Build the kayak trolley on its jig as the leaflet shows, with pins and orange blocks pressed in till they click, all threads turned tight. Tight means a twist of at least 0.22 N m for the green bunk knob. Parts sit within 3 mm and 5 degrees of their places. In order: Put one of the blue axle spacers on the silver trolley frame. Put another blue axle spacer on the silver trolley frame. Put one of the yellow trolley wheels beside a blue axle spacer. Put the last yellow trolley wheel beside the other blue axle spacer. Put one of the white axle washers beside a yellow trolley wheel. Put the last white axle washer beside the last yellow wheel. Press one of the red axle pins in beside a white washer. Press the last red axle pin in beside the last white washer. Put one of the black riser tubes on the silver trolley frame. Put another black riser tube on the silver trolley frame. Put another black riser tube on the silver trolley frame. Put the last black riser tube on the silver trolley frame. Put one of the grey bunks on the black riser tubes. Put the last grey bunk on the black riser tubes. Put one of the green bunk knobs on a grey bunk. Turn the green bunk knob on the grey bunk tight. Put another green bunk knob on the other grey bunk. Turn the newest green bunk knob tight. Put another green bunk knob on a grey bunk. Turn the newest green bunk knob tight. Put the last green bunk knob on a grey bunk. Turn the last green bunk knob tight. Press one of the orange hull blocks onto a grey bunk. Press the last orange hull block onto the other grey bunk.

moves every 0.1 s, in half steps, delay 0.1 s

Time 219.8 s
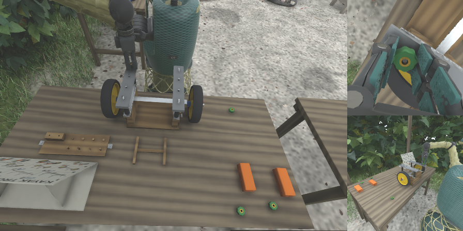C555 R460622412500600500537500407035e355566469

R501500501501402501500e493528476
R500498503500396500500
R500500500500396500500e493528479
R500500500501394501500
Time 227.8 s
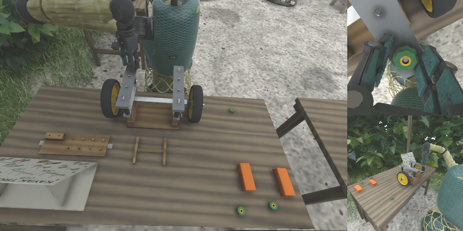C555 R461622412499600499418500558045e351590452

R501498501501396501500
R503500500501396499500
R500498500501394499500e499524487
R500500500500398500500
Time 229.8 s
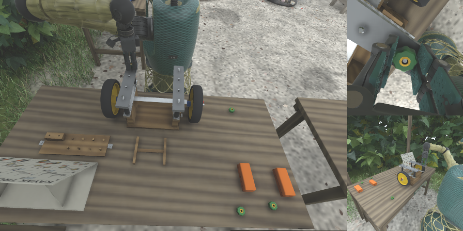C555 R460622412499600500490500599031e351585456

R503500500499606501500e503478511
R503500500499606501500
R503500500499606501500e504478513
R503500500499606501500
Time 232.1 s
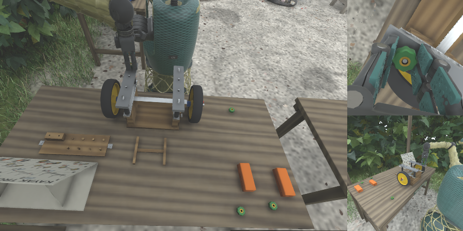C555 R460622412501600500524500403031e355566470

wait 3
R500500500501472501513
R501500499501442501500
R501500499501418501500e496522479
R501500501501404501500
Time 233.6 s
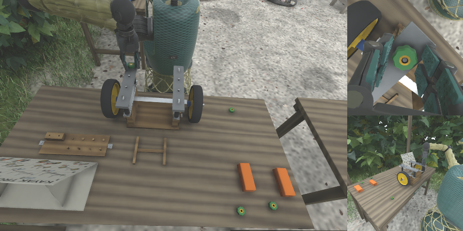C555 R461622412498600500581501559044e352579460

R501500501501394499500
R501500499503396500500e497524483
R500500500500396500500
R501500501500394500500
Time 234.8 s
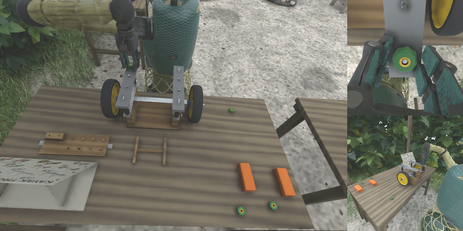C555 R461622412500600499400500502044e351593451

R501500499501396501500
R500500500501398501500
R501500501501412499500e499520490
R501500501501436499478
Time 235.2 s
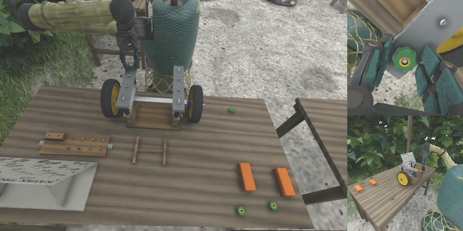C555 R461622412500600500419500442044e351597449

R500500500500488500500
R501498501499540501500
R501498501499578501500
R500498500499598501500e500484508
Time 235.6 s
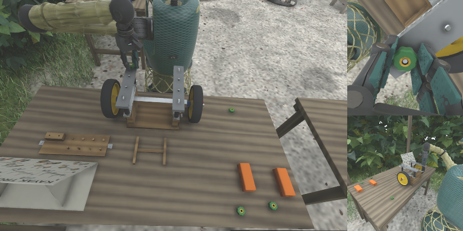C555 R460622412500600500405500468031e351596450

R501498501499604501500
R501498501499606501500
R501498501499606501500e501480510
R503498500499606501500
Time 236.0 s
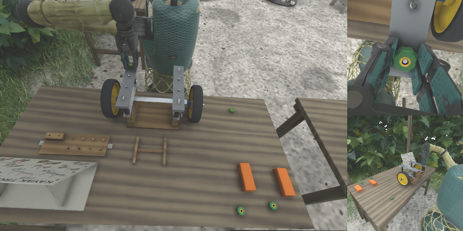C555 R460623412500600500407500536031e350592452

R503498500499604501500
R503498500499604501500e504480510
R503498500500606503500
R503498500500606503500
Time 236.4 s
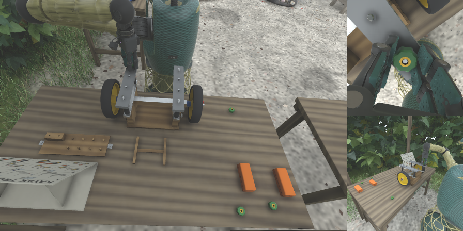C555 R460623412499600500460500592031e351588455

R503498500500604503500e503478508
R503498500500606503500
R503498500500606503500
R503500500500606503500e504478510
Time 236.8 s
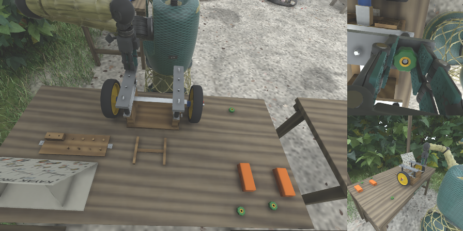C555 R460623412499600500538500593031e351583458

R503500500500604503500
R503500500499604501500
R503500500499606501500e504476513
R503500500499606501500
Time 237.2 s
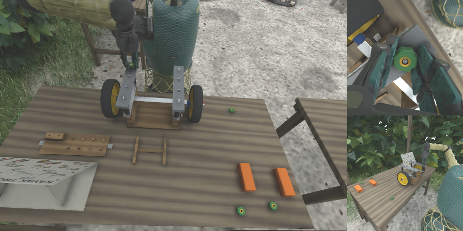C555 R460623412499600501593500538031e352578461

R503500500499604501500e506476514
R503500500499604501500
R503500500500606503500e509472517
R503500500500606503500
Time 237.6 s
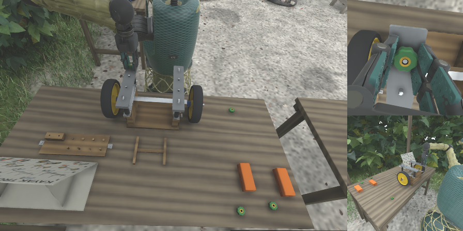C555 R460623412500600501587500451031e353573465

R503500500500602503500e509470517
R501500499500590503500
R501500499500572503500
R501500499500544503500e507486507
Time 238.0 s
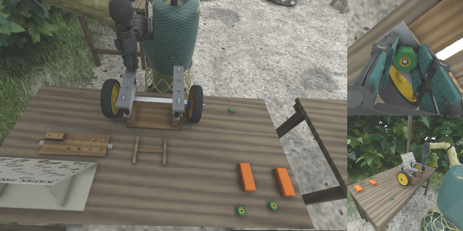C555 R460623412500600501549500413031e354567469

hold
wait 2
R500500500500500500500
hold
hold
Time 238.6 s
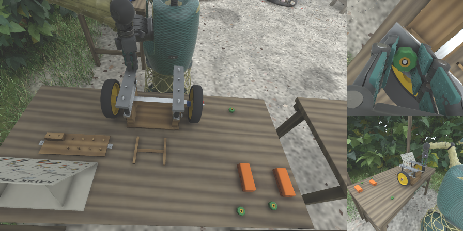C555 R461623412500600500543500410030e355567469

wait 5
R500500500500500500517
hold
hold
hold
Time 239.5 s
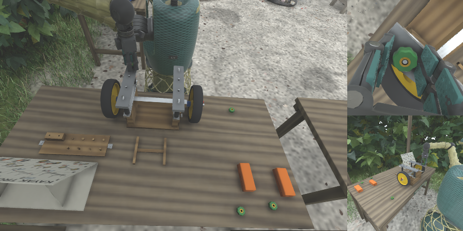C555 R460623412500600500543500410048e355567469

hold
hold
R503494500
R501488499500502500500
R501480499
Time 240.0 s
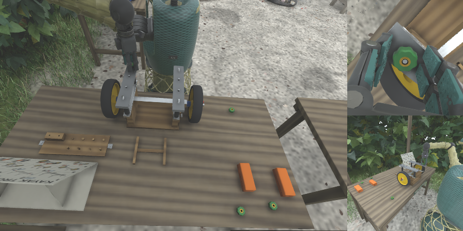C555 R461622412500600500543500410048e355567469

R503474500500498500500
R513472499500488500500
R523472494500474500500
R541476487501456501500e531482466
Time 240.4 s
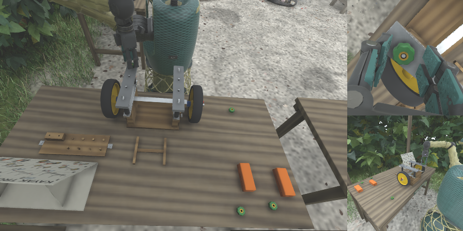C555 R462616412500600500548500412047e357564468

R555480482500438500500e542482449
R574486474500420500500e552480436
R585490472500406500500e564482428
R592492470501398499500e569490422
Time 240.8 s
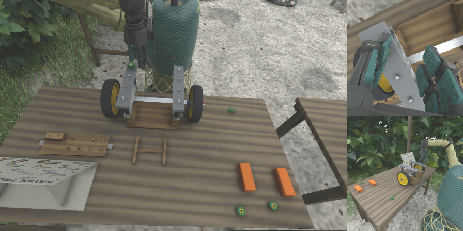C555 R475612407499600501585501447047e369559455

R593492469501396499500e571496418
R592492470501394499500e573502418
R595492470499394499500e575506422
R593496472499396499500e576514424
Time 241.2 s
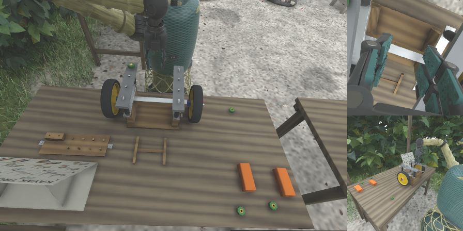C555 R495611400499600501597501524047e385559437

R592498470501394499500e579520424
R593504469501394499500e579524426
R593508469499396499500e582528429
R592512470499396499500e582534432
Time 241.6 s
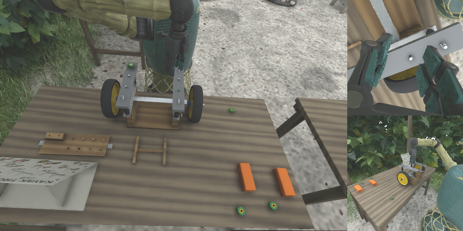C555 R516610393498600501551500586047e403564420

R592516470499394499500e585538435
R593520469500394500500e586542439
R595520470500394500500e589544445
R595520470499394499500e589544450
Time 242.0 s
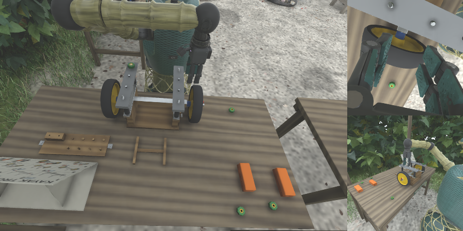C555 R536614386498600500474500597047e422573406

R590520472499396499500e588544457
R585518472499404499500e583542465
R576516474499414499500e574536472
R554510483499438499500e552524482
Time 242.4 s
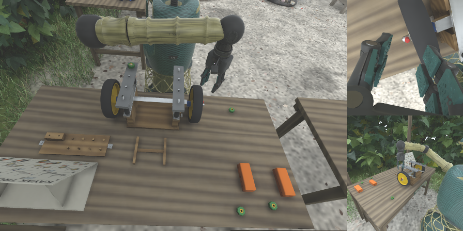C555 R557618378499600499411500546047e441582398

R533506490499462499500e531514491
R513502496499482499500
hold
hold
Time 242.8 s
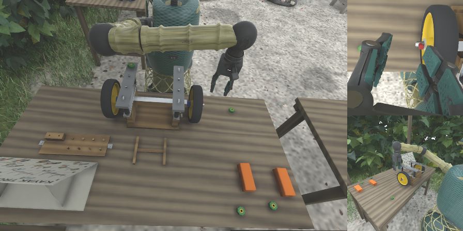C555 R561619377500600499404500529047e445584396

hold
B500500501
R500500500 B500500510
B500500527
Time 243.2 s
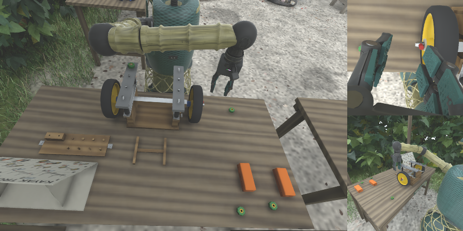C555 R563619378500600499404501529047e446584396

R504502501 B500500544
R507502501 B500500555
R504500501 B500500560
B500500559
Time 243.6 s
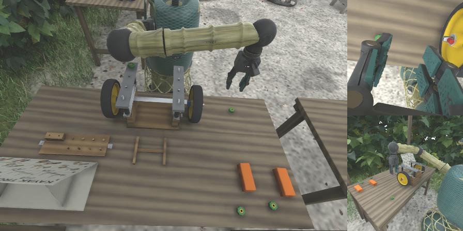C555 R588619388500600499401500514047e469584388

B500500550
B500500536
R497498500 B500500518
R496498499
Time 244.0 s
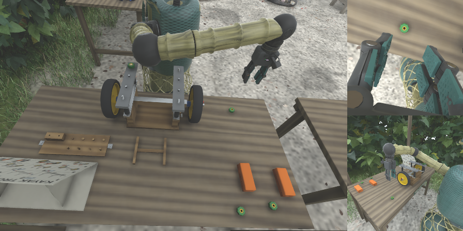C555 R604619398500600499400500502047e486583384

hold
hold
hold
Re497486506
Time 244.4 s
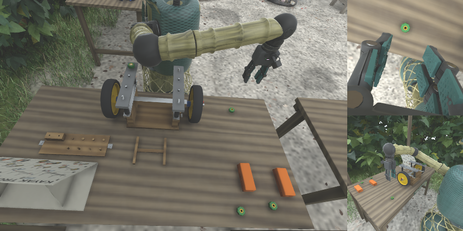C555 R604619397500600499400500502047e486584384

Re492458517
Re486436528
Re489426537
Re490426541
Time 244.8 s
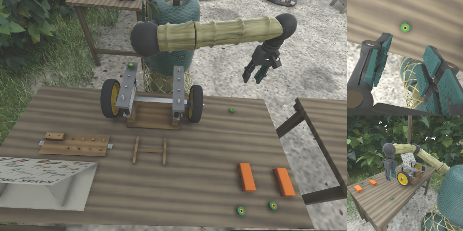C555 R603619397500600499400500502047e484572390

Re493428544
Re497430545
Re500432548
Re503434551
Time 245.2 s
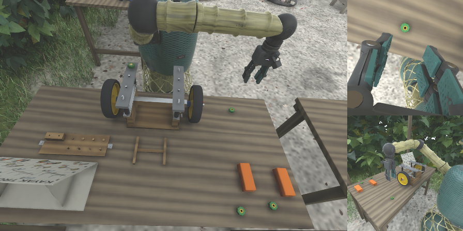C555 R603619397500600499400500502047e483556400

Re506438554
Re509440557
R501500501e513442558
Re514444559
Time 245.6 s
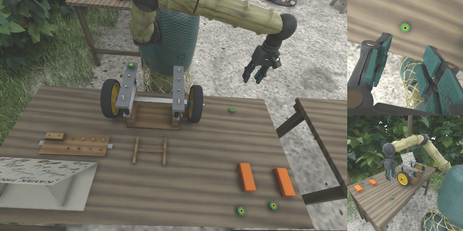C555 R603619397500600499400500502047e485543412

R501500501e518448561
Re520452562
R501498501e523456565
Re524458566
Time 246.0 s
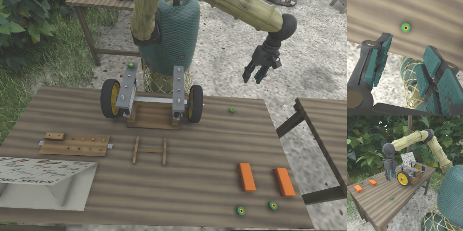C555 R604619397500600499400500502047e490533425

Re527462566
Re530464566
Re533468566
Re533472566
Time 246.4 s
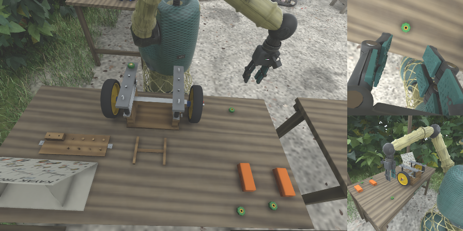C555 R604619397500600499400500502047e496525439

Re535478566
Re526486548
hold
hold
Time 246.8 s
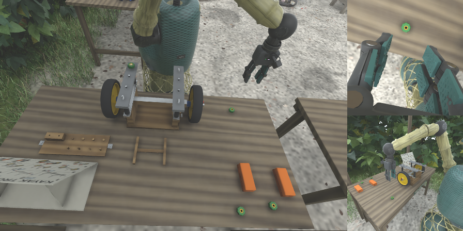C555 R604619397500600499400500502047e502522449

R499516499500492500500
R500536500500482500500
R500566500500466500500
R499594499500452500500
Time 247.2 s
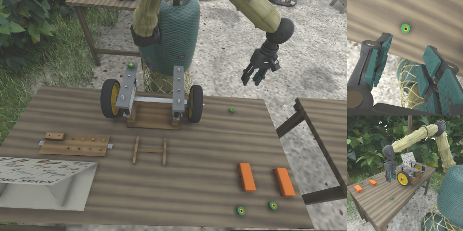C555 R603627397500600499401500488047e501524444

R496612499500444500500
R497614500501444501500e513544436
R499604499500450500500e517542446
R500592500500460500500
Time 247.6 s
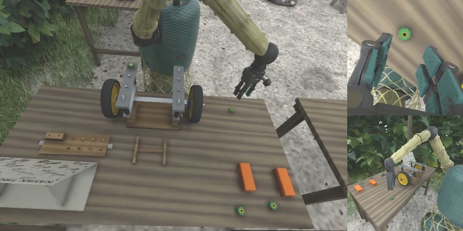C555 R603651397500600500414500450047e504533430

R497576500500472500500
R497564500500482500500
R499548499
R501536501
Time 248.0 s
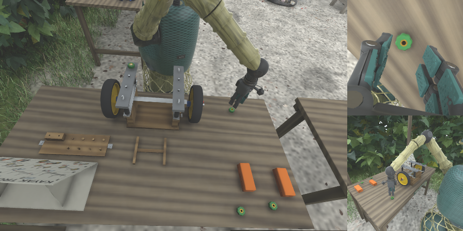C555 R603666397500600500422500437047e507540424

R501524501
R499514501
R499506501
hold
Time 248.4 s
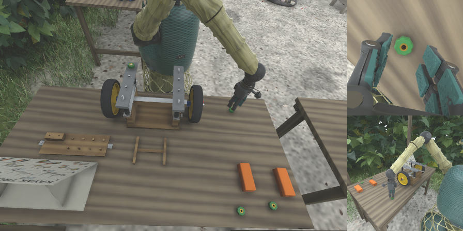C555 R603670397500600500422500437048e508541423

hold
R501504501
R501510501
R501522501500498500500
R501530501
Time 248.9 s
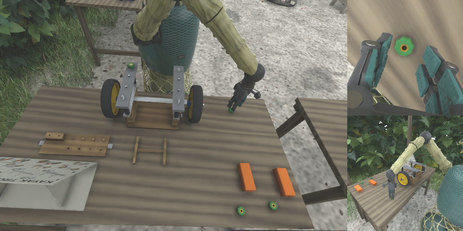C555 R603672397500600500422500437047e510542422

R501534501
R501532501
R501528501
R500524500
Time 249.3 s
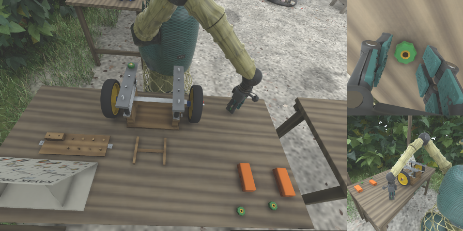C555 R603678398500600500423500437047e513545421

R500518500
R500510500
hold
hold
